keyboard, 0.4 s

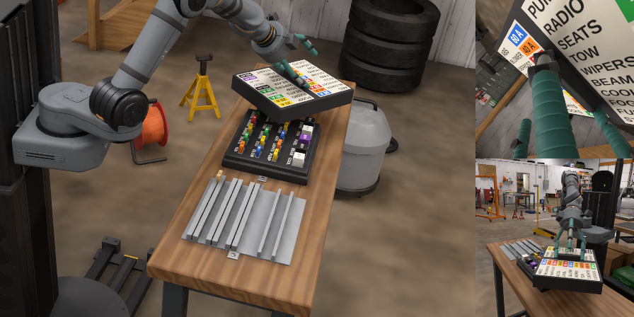R 269 760 1632, 63 64 45, -52 77 -37, 105. Base. Camera 927, 6 55 83, 99 -11 0

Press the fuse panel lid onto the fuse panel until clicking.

> a8 r1 s24 q7 x9
